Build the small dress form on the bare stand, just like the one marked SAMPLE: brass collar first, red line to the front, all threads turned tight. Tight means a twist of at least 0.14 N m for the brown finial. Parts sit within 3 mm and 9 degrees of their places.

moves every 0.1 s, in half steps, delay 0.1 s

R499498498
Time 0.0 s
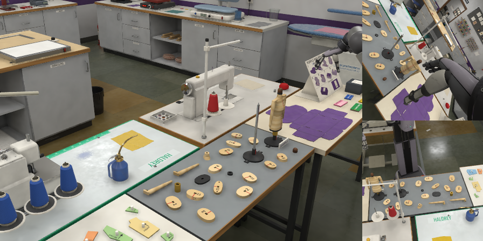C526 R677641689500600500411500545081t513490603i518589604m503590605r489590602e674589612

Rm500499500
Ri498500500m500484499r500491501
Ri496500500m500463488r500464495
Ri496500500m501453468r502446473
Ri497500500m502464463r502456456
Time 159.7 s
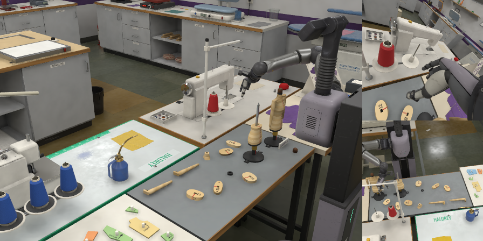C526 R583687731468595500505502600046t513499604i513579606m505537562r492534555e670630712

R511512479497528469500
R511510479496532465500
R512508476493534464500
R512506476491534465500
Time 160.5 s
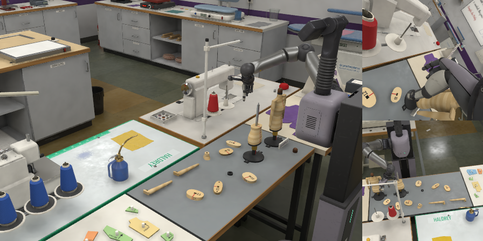C526 R588691725501600497537502593046t513499604i513579606m505537562r492534555e652625707

R514514480484540470500e442512483
R514518480483540472500e445506478
R514522480485542476500e445500474
R516526481486544480500e453504477
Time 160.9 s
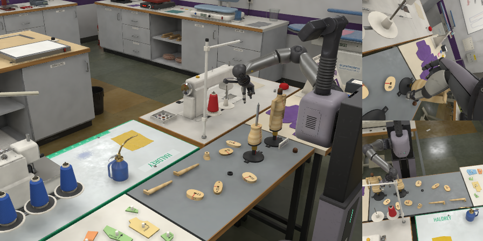C526 R591693722516598487557502582046t513499604i513579606m505537562r492534555e643627705

R517530483487546483500e459508481
R518536485489548489500e469516490
R516542485493550492500
R517552487497550497500
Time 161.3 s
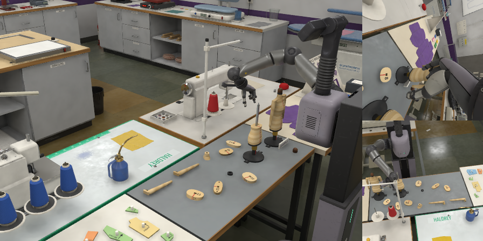C526 R594699718520594474577501564046t513499604i513579606m505537562r492534555e635629702

R517560489503550501500
R516570492510550505500
R517576494517548506500
R516584496525542510500
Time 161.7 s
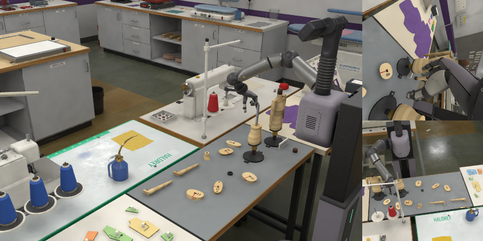C526 R596707717514594470590501543046t513499604i513579606m505537562r492534555e635633703

R515588499531536510500
R515590501538530511500
R516592503544526509500
R518592502546522508500
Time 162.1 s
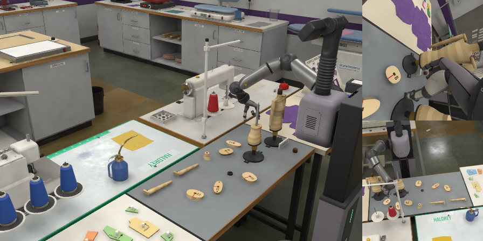C526 R598721717504599483597500523046t513499604i513579606m505537562r492534555e634637705

R520590503546520508500
R520586503543516507500
R518578502536514506500
R513564501527510505500
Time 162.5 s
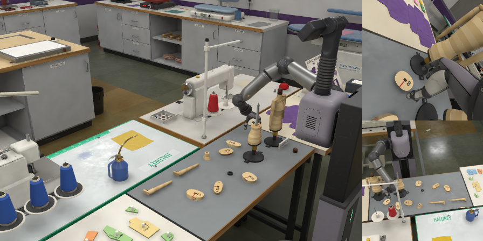C526 R601737719499599510599500511046t513499604i513579606m505537562r492534555e629643704

R508550499518506502500
R504532500
R504520499
R502510499
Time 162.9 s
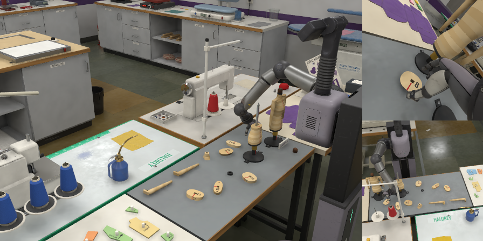C526 R602745720499598520600500507046t513499604i513579606m505537562r492534555e627646703

hold
hold
hold
hold
